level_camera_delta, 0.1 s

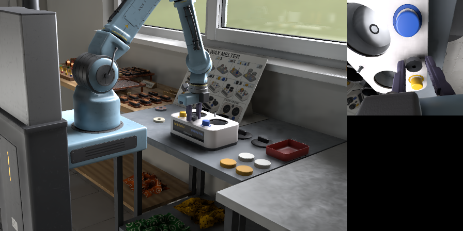R 94 459 1502, 0 100 0, -76 0 -65, 34. Base. Camera 556, 1 29 96, 100 -2 0

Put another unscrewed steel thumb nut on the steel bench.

R503500493500559500500 B500500500
